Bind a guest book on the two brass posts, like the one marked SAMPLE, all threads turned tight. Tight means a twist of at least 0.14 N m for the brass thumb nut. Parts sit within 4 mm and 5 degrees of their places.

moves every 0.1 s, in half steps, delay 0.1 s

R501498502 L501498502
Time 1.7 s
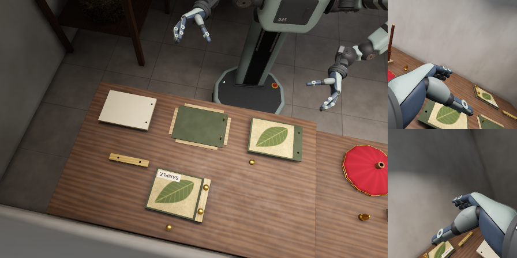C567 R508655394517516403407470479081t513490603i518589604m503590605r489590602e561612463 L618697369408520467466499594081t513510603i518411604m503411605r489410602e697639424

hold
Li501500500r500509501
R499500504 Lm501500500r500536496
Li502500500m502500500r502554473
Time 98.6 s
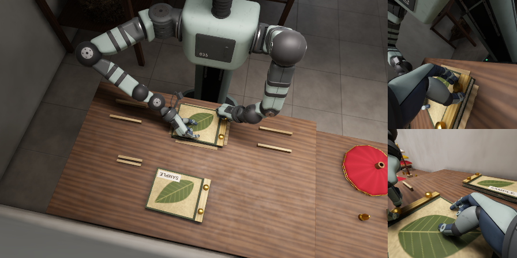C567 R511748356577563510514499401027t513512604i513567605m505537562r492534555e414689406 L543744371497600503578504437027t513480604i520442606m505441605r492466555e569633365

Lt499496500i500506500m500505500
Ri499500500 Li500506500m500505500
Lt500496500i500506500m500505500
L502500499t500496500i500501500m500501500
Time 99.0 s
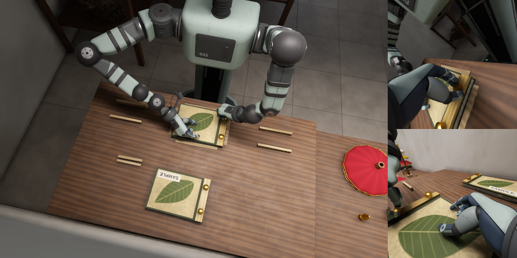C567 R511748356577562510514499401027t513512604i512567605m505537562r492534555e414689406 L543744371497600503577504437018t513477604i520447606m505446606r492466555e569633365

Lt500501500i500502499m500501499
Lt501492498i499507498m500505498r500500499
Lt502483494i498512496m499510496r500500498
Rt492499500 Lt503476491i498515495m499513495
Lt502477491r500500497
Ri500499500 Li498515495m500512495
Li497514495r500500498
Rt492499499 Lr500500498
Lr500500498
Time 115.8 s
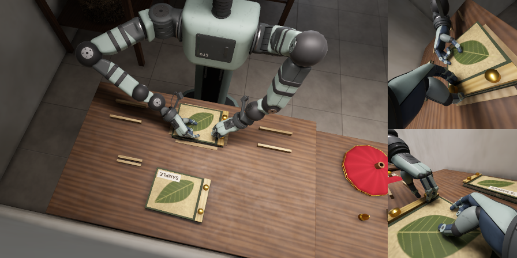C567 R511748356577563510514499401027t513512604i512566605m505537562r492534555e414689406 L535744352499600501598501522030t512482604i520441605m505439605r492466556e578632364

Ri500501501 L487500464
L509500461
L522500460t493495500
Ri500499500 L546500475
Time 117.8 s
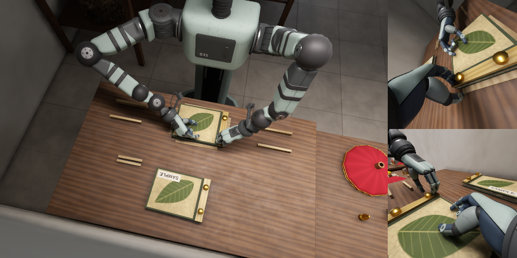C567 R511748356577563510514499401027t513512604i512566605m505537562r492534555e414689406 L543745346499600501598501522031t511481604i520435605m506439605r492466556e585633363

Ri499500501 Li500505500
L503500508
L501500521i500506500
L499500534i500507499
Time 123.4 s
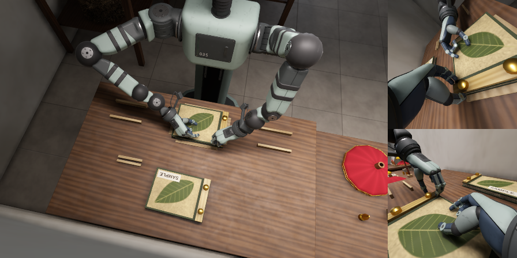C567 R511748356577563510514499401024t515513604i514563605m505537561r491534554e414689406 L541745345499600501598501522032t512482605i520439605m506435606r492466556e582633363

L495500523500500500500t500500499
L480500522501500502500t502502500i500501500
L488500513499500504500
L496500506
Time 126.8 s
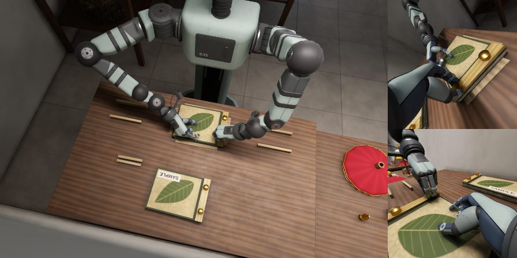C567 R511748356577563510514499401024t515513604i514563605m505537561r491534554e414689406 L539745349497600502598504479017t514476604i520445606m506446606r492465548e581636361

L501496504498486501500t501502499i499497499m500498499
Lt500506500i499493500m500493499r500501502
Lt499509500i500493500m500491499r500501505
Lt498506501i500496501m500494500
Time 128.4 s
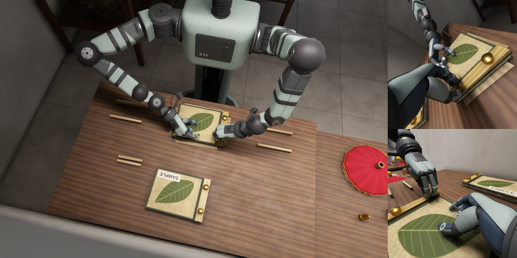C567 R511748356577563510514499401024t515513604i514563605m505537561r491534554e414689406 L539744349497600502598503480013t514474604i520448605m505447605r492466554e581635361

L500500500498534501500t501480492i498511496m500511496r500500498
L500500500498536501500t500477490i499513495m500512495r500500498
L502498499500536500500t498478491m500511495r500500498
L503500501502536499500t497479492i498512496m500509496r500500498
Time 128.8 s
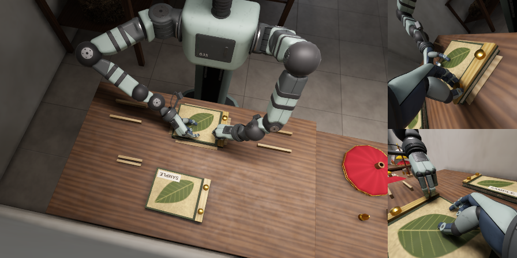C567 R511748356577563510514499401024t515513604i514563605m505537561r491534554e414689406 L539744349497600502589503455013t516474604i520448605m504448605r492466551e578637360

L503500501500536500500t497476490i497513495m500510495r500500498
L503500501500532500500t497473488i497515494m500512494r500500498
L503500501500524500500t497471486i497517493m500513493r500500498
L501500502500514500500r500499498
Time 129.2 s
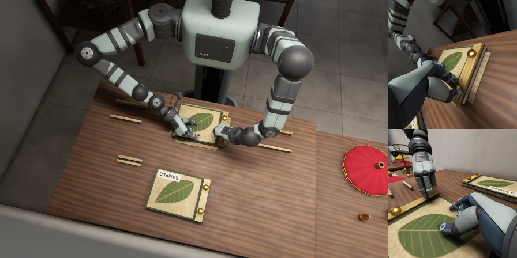C567 R511748356577563510514499401024t515513604i514563605m505537561r491534554e414689406 L539744349498600503577504436013t517473604i520448605m504448604r492466549e575639359

hold
Lt496471486
L502498499
Lt495471486m501513494r500499499
L502500499500502500500
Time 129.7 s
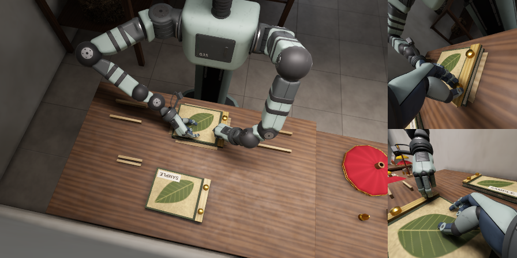C567 R511748356577563510514499401024t515513604i514563605m505537561r491534554e414689406 L539744349498600503575504434013t517473604i519447605m504448604r492465547e574639359

L500500500500512500500
L503500501500522500500
L503500501500528500500t494471486m499513494
L503500501500528500500
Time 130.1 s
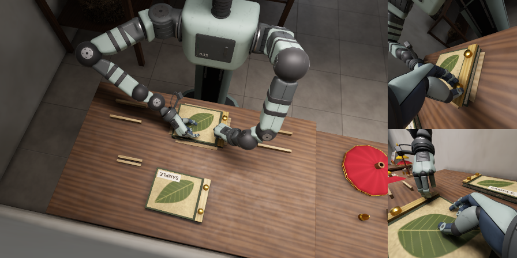C567 R511748356577563510514499401024t515513604i514563605m505537561r491534554e414689406 L539744349498600503566504425013t517473604i518447605m506448605r492464547e572641358

L501500502500528500500
L500500500500526500500t493471486
L500500500498518501500
hold
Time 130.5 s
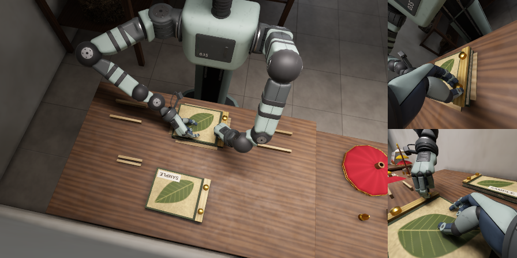C567 R511748356577563510514499401024t515513604i514563605m505537561r491534554e414689406 L539744349499600503552504415013t517473604i518448605m505448605r492464547e568642358

Lt491471486i500516494
L500500500500500500500
R503500501500500500500
Lt491471486i497512495m500514493
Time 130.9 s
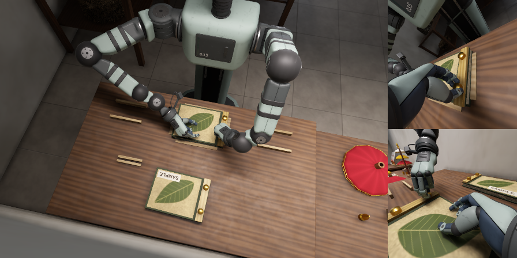C567 R511748356577563510514498401024t515513604i513564605m505537561r491534554e414689406 L539744349499600503552504414011t515473604i522451604m505447605r492464547e568642358

Lt492472486i497509496m500516492
R500500500
hold
R501500502 Lm496516492
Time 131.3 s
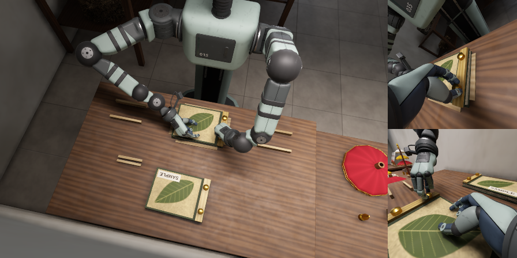C567 R511748356577563510514499401025t514513604i513565605m505537561r491534554e414689406 L540744349499600504552504414010t512471603i520453603m509445606r492464547e568642358

R501500502
Lt497475488i499504499m496519491
Lt498477489i499501500m498522489
L490496497499498503500t499482492m499517492
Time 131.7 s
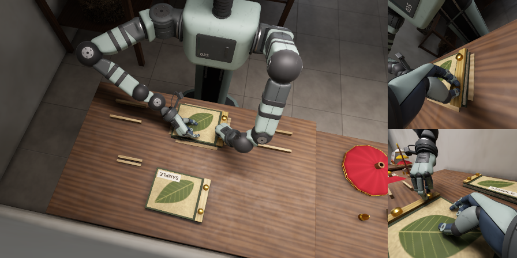C567 R511748356577563510514499401025t514513604i513565605m505537561r491534554e414689406 L540745349499600504551504414007t510470603i519457602m508444606r492464547e568642358

Rt499499500i500502500m500500501 L491496499499490503500t499494498m498506498
Rt499496500i500504500r500499501 L491496499499482503500t499500500i500500499m499500500
Rt499494500i500506500m500500501 L490496497498478501500t499501500m499499500
Rm500500501 L490496497498476501500i501499500m499499500
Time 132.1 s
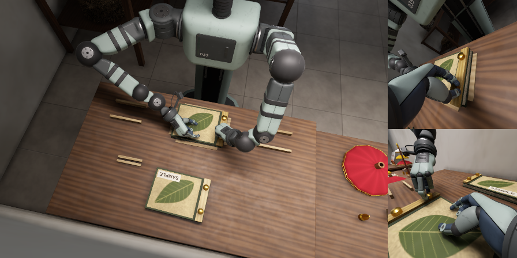C567 R511748356577563510514499401029t514511604i513568605m505537562r491534555e414689406 L540744349499600504561504420010t510471603i519457602m507441606r492464547e570641358

R499502503t499495500 L491496499499478503500t499501499i500498500
R499504503501500502500t498496500 L493494498499482503500t499502499i500496500m499498499
R495492504 L492486496498488501500t500508500i502488502m499495499r500501502
R487480505 L492478496499494503500t502512501i501479503m498491498r500501504
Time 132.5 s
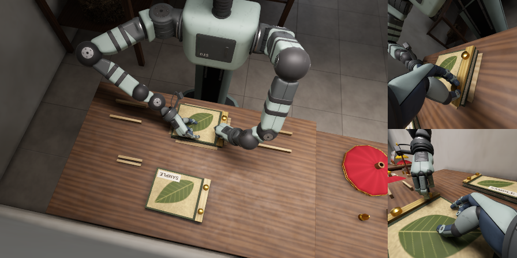C567 R511747356577563510514499401034t513507604i513571605m505537562r491533555e414688406 L540744349498600503570503429015t509474602i520454601m506438606r492464547e573639359

R473466507t499499500 L499470496501496508500t503514502i501472503m498489498r500501504
R457458511t500501500 L511464494504496511500t502514502i498470501m499488499r500501505
R442460516 L531468491507494519500i499488501m500495500r500501505
R432464518 L543476485507494527500i499499501m501500501
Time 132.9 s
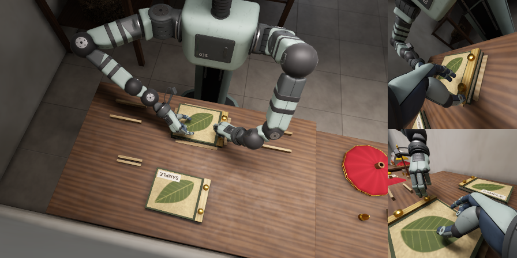C567 R501740358577563510513499401035t512506604i513571605m505537562r491533555e409683417 L542737347489599506571512431053t512490605i520424604m505426605r492466553e581637359

R428468517 L551482482509492531500t501503500i500505501
R425470516 L551482482510492533500r500500501
R425472516 L550482480509492531500m500501500
R431474516 L546482481509492531500
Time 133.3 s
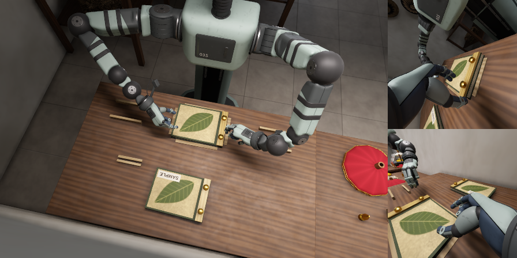C567 R485733362577563510513499401034t512507604i513571605m505537562r491533555e405682437 L552733343465593511570533437052t512493605i520428605m506428605r492466555e601645357

R449480512 L547484483509492531500
R469486507 L547484483509492531500
R486492503 L547484483509492531500
L543486485508494529500
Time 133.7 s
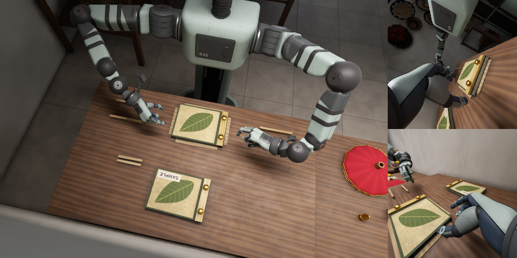C567 R477730364577563510514499401034t512507604i513571605m505537562r491533555e405683445 L561729339444581514563553444052t512493605i520429605m505428605r492466555e621658359

L534488488506494523500
L523492492503496514500
L510496499500498506500
hold
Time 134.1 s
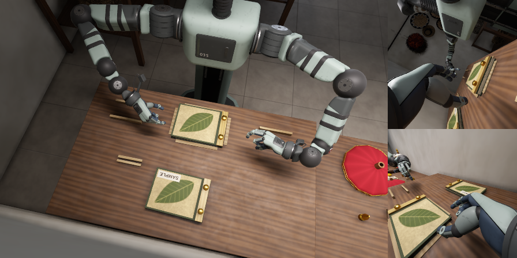C567 R477730363577563510514499401034t512507604i513571605m505537562r491533555e405683444 L566727336434574514558562447052t512493605i520429605m505428605r492466555e629668362

hold
hold
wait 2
L499498504
hold
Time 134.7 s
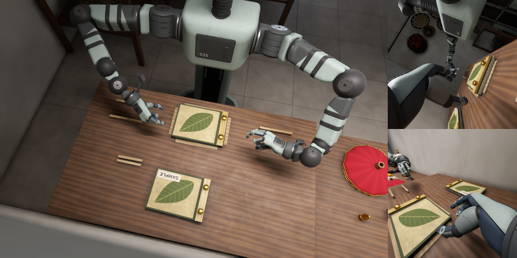C567 R477730363577563510514499401034t512507604i513571605m505537562r491533555e405683444 L566727337434574514558562447052t512493605i520429605m505428605r492466555e629668362

hold
hold
hold
hold
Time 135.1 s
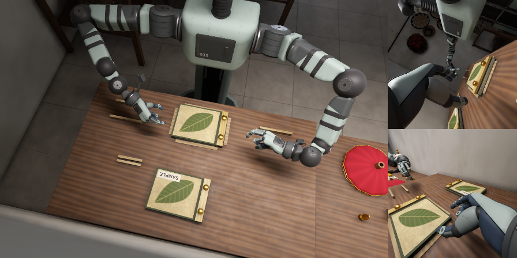C567 R477730363577563510514499401034t512507604i513571605m505537562r491533555e405683444 L566727337434574514558562447052t512493605i520429605m505428605r492466555e629668362

hold
hold
hold
hold
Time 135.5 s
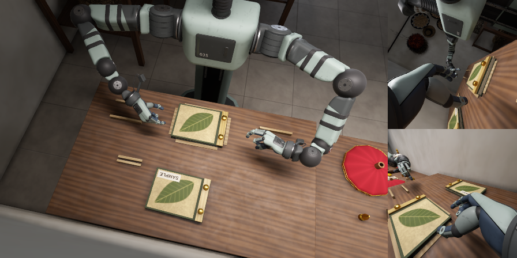C567 R477730363577563510514499401034t512507604i513571605m505537562r491533555e405683444 L566727337434574514558562447052t512493605i520429605m505428605r492466555e629668362

done
